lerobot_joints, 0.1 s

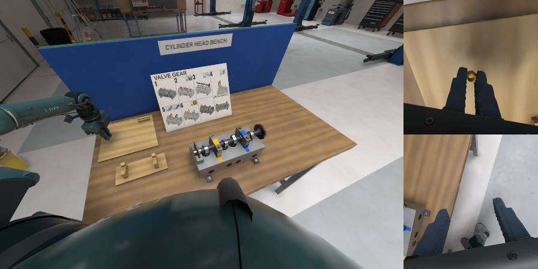R joints 76 80 -40 117 -93 115 62, 376 -418 389, 28 -15 -95, -51 -86 -1, 58. L joints 75 70 -97 67 -86 68 97, 450 546 64, 0 0 -100, 98 18 0, 12. Torso joints 463. Base. Head 10 49. Camera 106 14 568, 65 12 -75, 18 -98 0
{"right_j1.pos": 76.4, "right_j2.pos": 80.2, "right_j3.pos": -40.2, "right_j4.pos": 116.8, "right_j5.pos": -93.0, "right_j6.pos": 115.1, "right_j7.pos": 61.7, "right_grip.pos": 53, "left_j1.pos": 74.9, "left_j2.pos": 69.5, "left_j3.pos": -97.2, "left_j4.pos": 66.9, "left_j5.pos": -86.2, "left_j6.pos": 68.2, "left_j7.pos": 97.4, "left_grip.pos": 11, "t1.pos": 463.0, "forward.pos": 0.0, "left.pos": 0.0, "turn_left.pos": 0.0, "pan.pos": 10.1, "tilt.pos": 48.6}

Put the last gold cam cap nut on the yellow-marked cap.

{"right_j1.pos": 76.7, "right_j2.pos": 79.9, "right_j3.pos": -40.0, "right_j4.pos": 116.6, "right_j5.pos": -92.9, "right_j6.pos": 115.6, "right_j7.pos": 61.6, "right_grip.pos": 53, "left_j1.pos": 79.6, "left_j2.pos": 70.3, "left_j3.pos": -100.0, "left_j4.pos": 78.4, "left_j5.pos": -89.3, "left_j6.pos": 69.9, "left_j7.pos": 101.1, "left_grip.pos": 0, "t1.pos": 460.8, "forward.pos": 0.1, "left.pos": 0.0, "turn_left.pos": 0.0, "pan.pos": 10.2, "tilt.pos": 48.6}
